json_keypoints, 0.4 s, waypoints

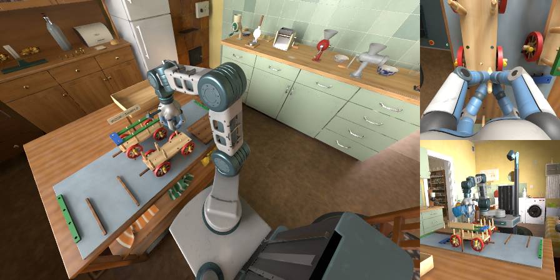R 501 -72 964, 0 -1 -100, 80 -61 0, 7, tips 0 -13 156, 13 0 156, 0 12 157, -13 0 156. Base. Camera -3 114 1490, 47 -40 -79, -65 -76 0
{"arm": {"points": [500.8, -71.4, 1084.5, 490.0, -64.3, 964.4, 511.2, -80.4, 964.5], "thumb": [0.0, -13.2, 156.4], "index": [12.6, 0.0, 156.0], "middle": [0.0, 12.4, 156.8], "ring": [-13.3, 0.0, 156.3]}, "base": [0.0, 0.0, 0.000]}

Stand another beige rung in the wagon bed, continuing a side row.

{"arm": {"points": [500.7, -23.3, 1071.7, 492.3, -17.5, 951.8, 508.2, -29.6, 951.7], "thumb": [0.0, -0.3, 149.3], "index": [-6.2, 0.0, 145.0], "middle": [0.0, -8.4, 143.7], "ring": [6.3, 0.0, 144.3]}, "base": [0.1, 0.0, 0.001]}
